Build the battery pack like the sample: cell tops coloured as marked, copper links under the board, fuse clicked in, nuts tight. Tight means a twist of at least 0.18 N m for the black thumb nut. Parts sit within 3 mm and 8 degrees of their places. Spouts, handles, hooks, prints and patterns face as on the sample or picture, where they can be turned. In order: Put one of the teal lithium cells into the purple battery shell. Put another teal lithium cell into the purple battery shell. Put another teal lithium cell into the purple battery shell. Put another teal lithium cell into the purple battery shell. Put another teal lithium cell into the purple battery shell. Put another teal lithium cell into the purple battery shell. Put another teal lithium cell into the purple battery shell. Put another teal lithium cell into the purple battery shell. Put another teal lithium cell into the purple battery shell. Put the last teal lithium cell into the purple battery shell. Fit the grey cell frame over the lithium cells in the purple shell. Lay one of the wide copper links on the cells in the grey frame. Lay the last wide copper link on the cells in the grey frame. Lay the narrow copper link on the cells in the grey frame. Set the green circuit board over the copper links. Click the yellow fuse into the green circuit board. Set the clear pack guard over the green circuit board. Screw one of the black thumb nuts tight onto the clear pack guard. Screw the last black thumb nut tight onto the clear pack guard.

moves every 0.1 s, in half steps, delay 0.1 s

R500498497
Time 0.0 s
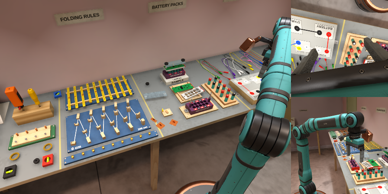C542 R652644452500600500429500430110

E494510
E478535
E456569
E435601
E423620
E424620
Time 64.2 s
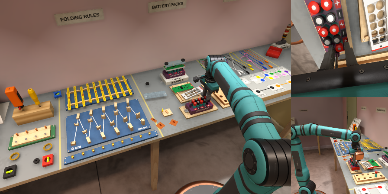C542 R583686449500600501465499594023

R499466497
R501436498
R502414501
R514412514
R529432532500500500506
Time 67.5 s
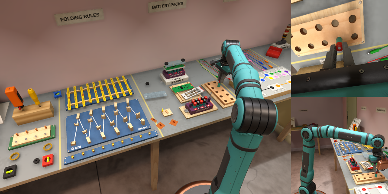C542 R615686489500600500465500594016

R496434492
R489414483
R472412454
R450422422
R430434393
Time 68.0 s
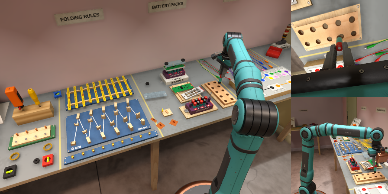C542 R613672485500600500466500594016

R421442379
R416446375
R416450373
R418450376
R424456383
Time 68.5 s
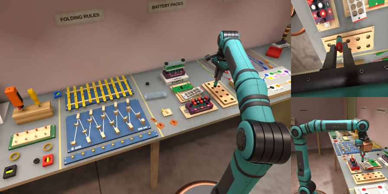C542 R596661460501600500466500594016

R437478404
R453506430
R474540461
R490564481
R498576493
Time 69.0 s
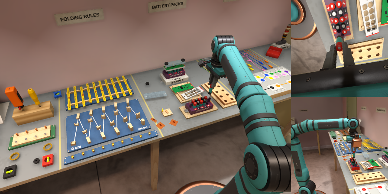C542 R585661444500600500466500594016

R501580498
R501570498
R501556498
R501532496
hold
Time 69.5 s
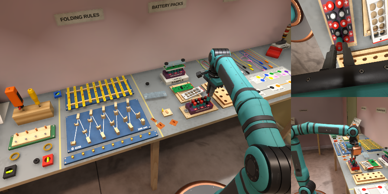C542 R585676444500600500465500594016

hold
R499498497
hold
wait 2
R501500498
R500506500
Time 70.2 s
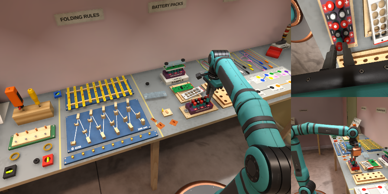C542 R585677444500600500465500594016

R500512500
R501518498
R501524498
R501528496
R501522498
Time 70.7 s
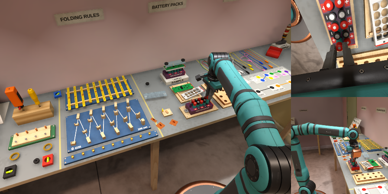C542 R585681444500600500465500594016

R501512498
hold
hold
hold
R501498498500500500510
R501498498500500500507
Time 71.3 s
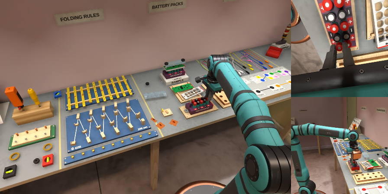C542 R585683444500600500465500594016

hold
hold
R499490497
R499478497
R492468510501498498500
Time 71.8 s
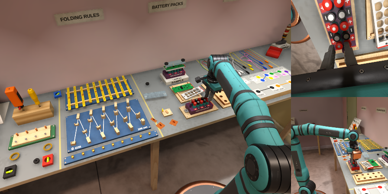C542 R585683444500600500465500594023

R483466530501494496500
R467478560502492494537
R451496590503488493500
R440512608504486491500
R436520614505484489500
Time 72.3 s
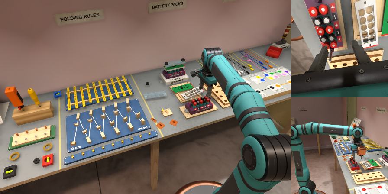C542 R579678455504600501461501592060

R446530598506486492500
R461546570
R479554539504496497500
R490552515
R496536503
